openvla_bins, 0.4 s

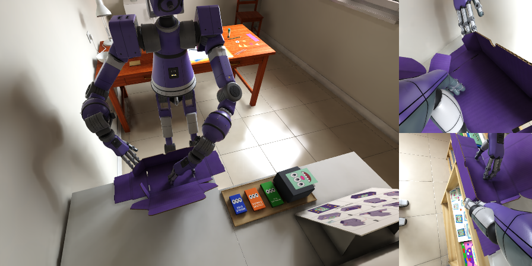R -389 101 940, -34 48 81, 82 57 1, 29, tips 55 104 74, 27 144 97, 5 151 104, -18 144 98. L -82 207 927, 0 69 73, 93 -26 26, 96, tips 14 10 123, 21 -106 124, 4 -107 125, -13 -107 121. Base. Camera 1644, -1 -67 -75

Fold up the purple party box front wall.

163 133 113 135 124 145 79 128 128 128 128 128 128 128 128 127 128 128 128 128 128 128 128 128 128 229 128 129 127 128 128 128 128 128 128 128 128 128 128 128 128
